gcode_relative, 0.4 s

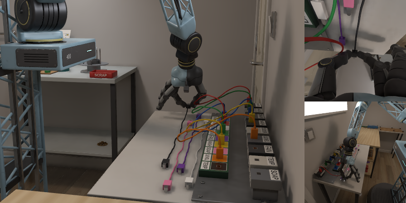R 548 186 56, 0 46 -89, -100 -2 -1, 13, tips 0 -21 176, 30 106 170, 0 15 178, -30 106 170. Base. Camera 673 -1274 394, -17 96 -22, 98 18 0

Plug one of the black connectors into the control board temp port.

G91 G1 X15.8 Y-24.0 Z87.2 A-11.0 B0.4 C0.3 S0.0
M100 (thumb) 0.0 2.8 -0.9
M100 (index) 0.0 -7.0 3.2
M100 (middle) 0.0 -5.2 -1.7
M100 (ring) 0.0 -6.1 3.3
